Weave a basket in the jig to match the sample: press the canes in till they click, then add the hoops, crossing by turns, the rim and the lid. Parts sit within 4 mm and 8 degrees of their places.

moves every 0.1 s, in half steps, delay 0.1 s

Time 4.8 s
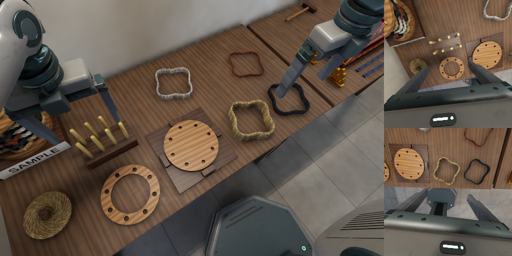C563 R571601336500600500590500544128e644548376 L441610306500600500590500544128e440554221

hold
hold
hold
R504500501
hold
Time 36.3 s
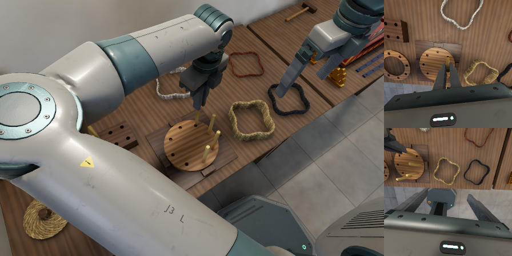C563 R571602336500600500589500545128e644548377 L509634340500600500569500572011e457551275

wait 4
L499508498
L499518498
L499524498
L501524497e503510508
L501524497
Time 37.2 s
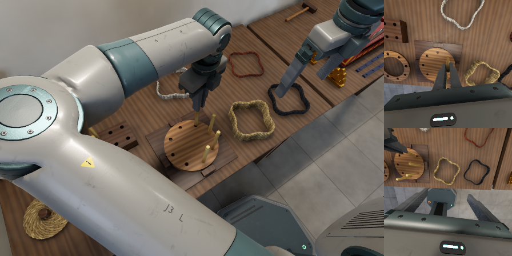C563 R571602336500600500589500545128e644548377 L508637340500600499569500572011e456553275

L504528499
L502532499
L502536499
L501526497
hold
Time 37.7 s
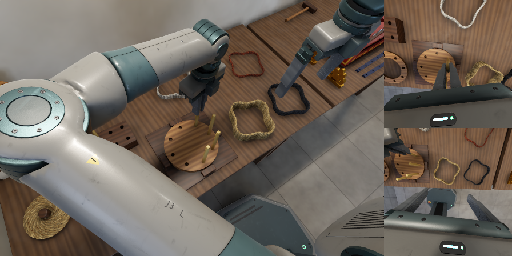C563 R571601336500600500589500545128e644548377 L508642340500600500569500572011e457555276

L501522497
hold
hold
L501508497
L501500497500500500515
L501498497
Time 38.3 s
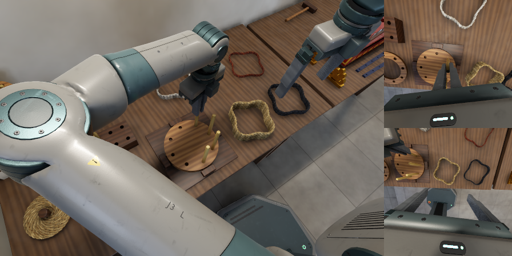C563 R571602336500600500589500545128e644548377 L508643340500600500569500572011e456556276

hold
L503494497
L503488497
L503456497
L495422498
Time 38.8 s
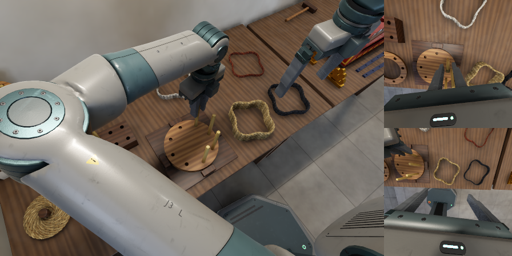C563 R571601336500600500589500545128e644548377 L509643340500600500569500572026e456555276

L459418485e486462458
L417438469e467478431
L383468456e454498410
L368486450e452516404
L364496450e457522407
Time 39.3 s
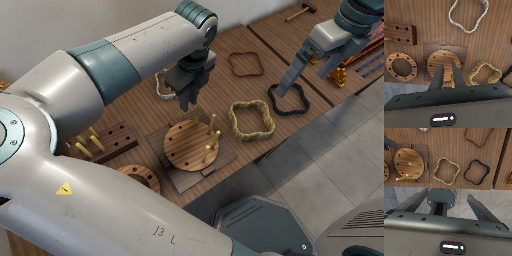C563 R571601336500600500589500545128e644548377 L498630336500600500569500572026e452550265

L367498451e462524409
L368500450e469524416
L368502450e473526423
L367506451e477528428
L367508451e481526434
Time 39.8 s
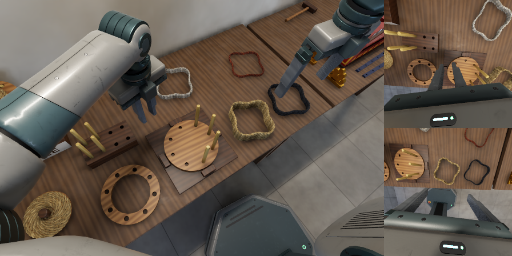C563 R571602336500600500589500545128e644548377 L469630326500600500569500572026e443555244

L367508451e486522441
L372508454
L386506459
L407508464
L443504477
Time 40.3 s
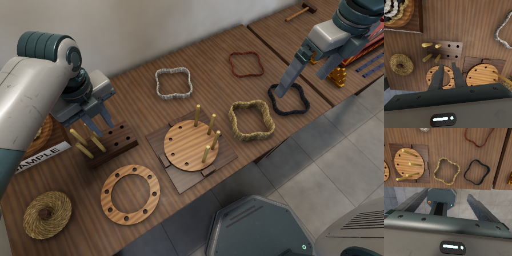C563 R571602336500600500589500545128e644548377 L440632316501600500569499572026e440560230

hold
hold
L502496499
hold
L502502499
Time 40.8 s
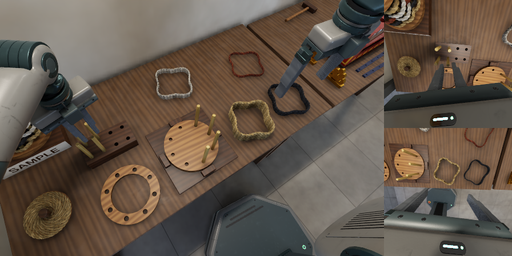C563 R571602336500600500589500545128e644548377 L433633313500600500569500572026e440561228

L504524499
L504548499
L504560499e498516513
L502554499
L504534499
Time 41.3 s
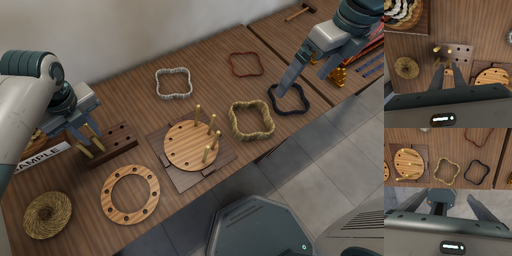C563 R571602336500600500589500545128e644548377 L433640313500600500569500572026e439564228

L504516499
hold
L502498499500500500474
L502496499
hold
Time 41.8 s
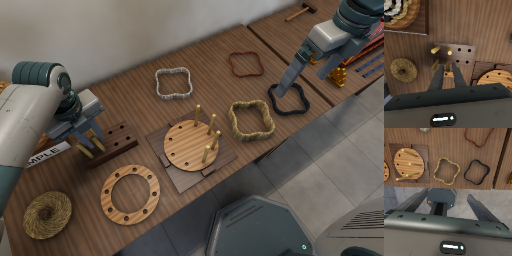C563 R571602336500600500589500545128e644548377 L433644313500600500569500572025e439565228

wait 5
L504496499
hold
hold
L504474499
L504450499
L504428501
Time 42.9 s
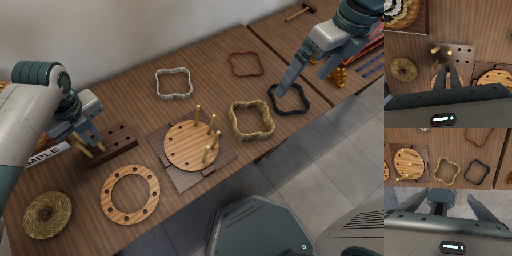C563 R571602336500600500589500545128e644548377 L433644313500600500569500572011e439564228

L510426499
L539438495
L574456489
L607476484e502484495
L621490481e503488501
